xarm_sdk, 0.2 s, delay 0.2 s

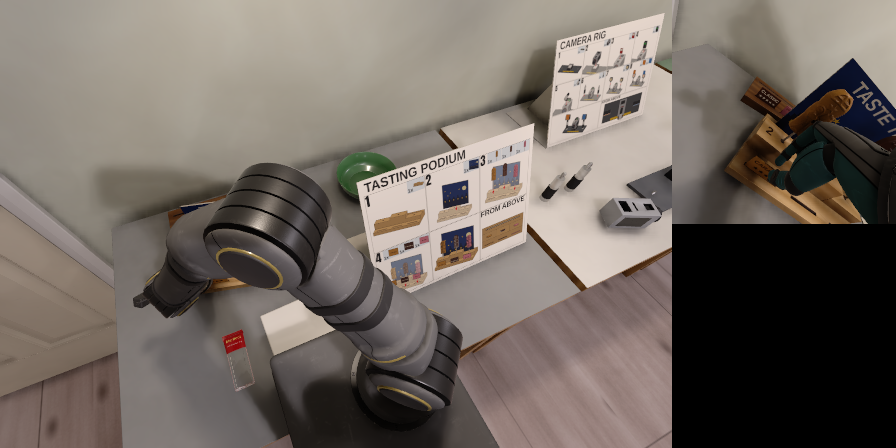R 404 262 65, 6 2 -100, 93 -35 5, 2, tips 12 28 104, 13 49 105, 5 37 55. Base. Head -23 55. Camera 6 132 722, 52 -22 -82, -39 -92 0
arm.set_servo_cartesian([403.5, 262.1, 65.4, 177.2, -2.3, 69.5])
arm.set_gripper_position(26)
arm.move_thumb(12.4, 28.3, 103.9)
arm.move_index(13.2, 49.3, 105.1)
arm.move_middle(5.3, 37.5, 55.2)
base.move(0.0, 0.0, 0.0)
head.move(-22.8, 55.5)

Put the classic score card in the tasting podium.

arm.set_servo_cartesian([395.2, 278.9, 133.2, 178.1, -0.4, 64.4])
arm.set_gripper_position(96)
arm.move_thumb(12.3, 23.7, 103.9)
arm.move_index(12.1, 54.5, 105.1)
arm.move_middle(5.4, 36.2, 61.2)
base.move(0.1, -0.1, 0.0)
head.move(-22.7, 55.3)
